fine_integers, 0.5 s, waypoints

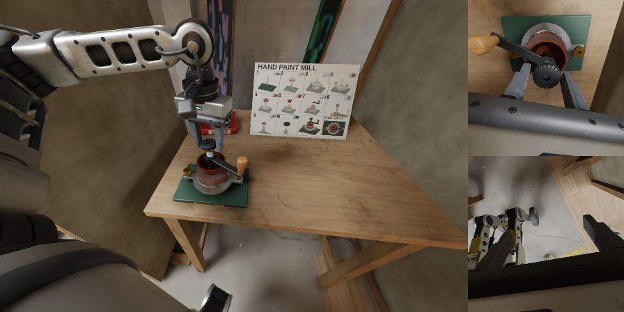R 269 -380 155, 0 0 -100, 0 -100 0, 110. L 374 225 171, 0 0 -100, -8 100 0, 48. Base. Head 25 42. Camera 116 35 414, 67 31 -67, 42 -91 0
26936,-37975,15538,31415,1,6,11000,37426,22497,17125,1275,-31384,-11,4818,0,0,0,4349,7363

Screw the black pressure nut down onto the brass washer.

26932,-37973,15517,31416,1,0,11000,37438,22452,17160,18663,-25270,47,4818,-1,-3,-2,4339,7359
